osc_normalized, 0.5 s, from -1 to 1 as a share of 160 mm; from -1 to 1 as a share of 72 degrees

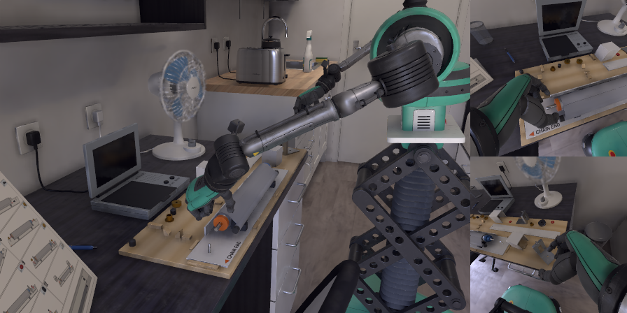R 363 -249 152, -14 69 -71, 98 1 -18, 28, tips 15 17 124, 16 77 126, 6 44 74, -10 41 66, -21 39 60. L 416 520 105, -13 -54 -83, -99 -2 17, 29, tips 15 -16 124, 15 -77 125, 6 -43 74, -10 -40 66, -21 -39 59. Base. Camera 98 1270 511, 33 -89 -33, -94 -34 0

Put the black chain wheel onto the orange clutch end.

[0.000, 0.000, 0.000, 0.000, 0.000, 0.000, 0.42, 0.000, 0.000, 0.000, 0.000, 0.000, 0.000, 0.000, 0.000, 0.000, 0.000, 0.000, 0.000, 0.000, 0.000, 0.000, 0.039, -0.402, 0.085, 0.105, -0.087, -0.084, 0.27, 0.000, 0.027, 0.000, 0.000, -0.024, 0.000, 0.000, 0.000, 0.000, 0.000, 0.000, 0.000, 0.000, 0.000, 0.000, 0.000, 0.000, 0.000]
